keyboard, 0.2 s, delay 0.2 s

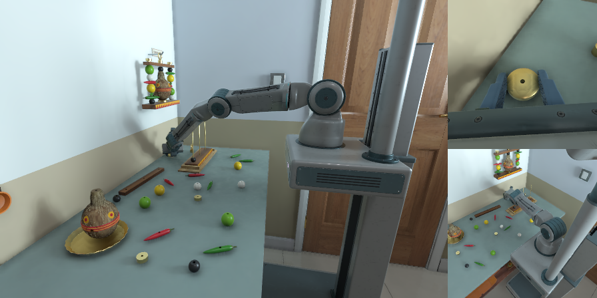R -303 412 1304, -27 56 78, 94 0 33, 44. Base. Camera 434, 0 28 96, 100 -1 0

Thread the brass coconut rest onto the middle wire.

> d10 r49 s5 q3 x6
